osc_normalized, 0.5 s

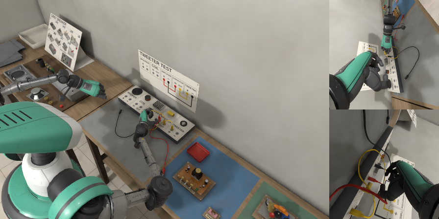R 640 79 890, 94 -12 -33, 13 99 0, 16, tips 17 25 107, 17 68 108, 7 44 74, -10 41 64, -22 39 59. L 453 303 1021, 50 10 -86, -34 93 -9, 16, tips 17 -25 107, 17 -69 107, 6 -43 74, -10 -40 66, -21 -39 59. Base. Camera 6 -599 1940, 49 47 -73, 70 -72 1

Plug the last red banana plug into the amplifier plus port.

[-0.113, -0.061, 0.237, -0.069, 0.281, 0.101, 0.66, 0.000, 0.000, 0.000, 0.000, 0.000, 0.000, 0.000, 0.000, 0.000, 0.000, 0.000, 0.008, 0.000, 0.000, 0.000, 0.000, 0.000, 0.000, 0.000, 0.000, 0.000, 0.66, 0.000, 0.000, 0.000, 0.000, 0.000, 0.000, 0.000, 0.000, 0.000, 0.000, 0.000, 0.000, 0.000, 0.000, 0.000, 0.000, 0.000, 0.000]
